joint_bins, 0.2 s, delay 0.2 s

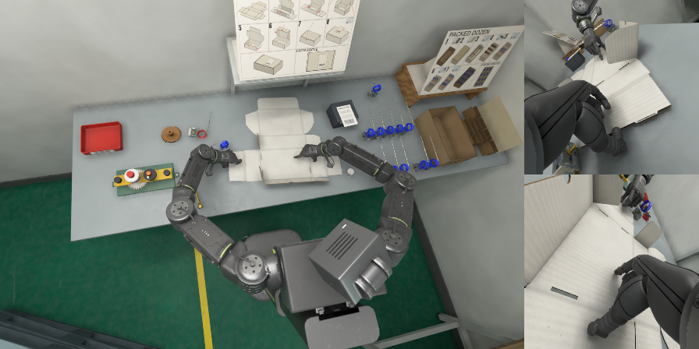R joints 57 46 -78 89 89 -47 -38, 513 -142 10, 0 -2 -100, 32 95 -2, 60, tips 13 -9 102, 13 91 103, 5 37 62, -8 34 56, -18 32 50. L joints 63 46 -86 65 131 -60 -86, 526 218 9, -7 -18 -98, -10 98 -17, 21, tips 13 -16 91, 14 -61 91, 5 -36 62, -9 -34 55, -18 -33 50. Torso joints 822. Base. Camera 142 246 1133, 27 -14 -95, -16 -98 9

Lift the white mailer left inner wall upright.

128 128 128 128 128 128 128 179 128 128 128 128 129 127 128 128 128 128 128 128 128 128 128 133 132 128 138 125 128 138 18 129 128 128 128 128 128 128 128 128 128 128 128 128 128 128 128 128 128 128
